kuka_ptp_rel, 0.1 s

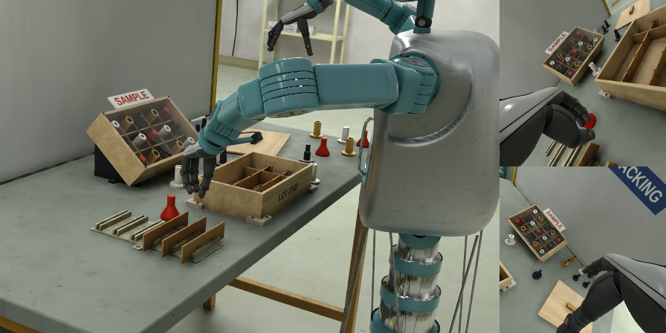R joints 134 77 -100 119 85 -82 42, 452 -350 348, 0 0 -100, 100 0 0, 96, tips 15 -12 123, 21 106 124, 4 106 125. L joints 106 59 -123 114 57 -32 41, 492 228 90, 2 -1 -100, -85 53 -2, 15, tips 15 -32 125, 24 -62 125, 7 -62 126. Torso joints 309. Base. Camera -40 1622 628, 27 -91 -30, -95 -31 8

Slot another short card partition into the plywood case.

R: PTP_REL {A1 -0.11, A2 0.04, A3 -0.08, A4 0.14, A5 -0.12, A6 0.11, A7 0.11}
L: PTP_REL {A1 -1.16, A2 2.06, A3 0.57, A4 -0.93, A5 -1.70, A6 -0.19, A7 2.00}
L: GRIP(15.3)
SET_torso({t1 1.1})
